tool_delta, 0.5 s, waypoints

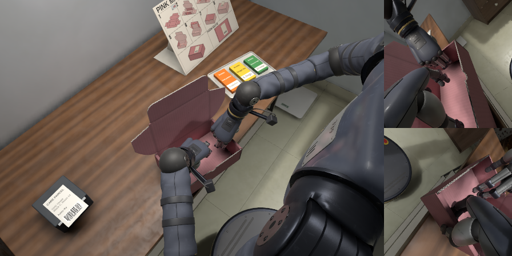R 106 827 517, 1 94 35, -59 29 -75, 4, tips 19 44 121, 22 65 124, 6 61 122, -10 42 59, -21 40 54. L -1 792 400, -13 99 11, -62 0 -78, 83, tips 15 3 124, 24 -96 125, 6 -96 125, -10 -40 66, -21 -39 59. Base. Camera 1648, -1 83 56, 100 2 0

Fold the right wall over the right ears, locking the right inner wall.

R500500501502500500496t501533480i499482494m500488496r499501497l500502497 L490573462500488500501t500500500i500501500m500500500r500500499l500500499 B500500500
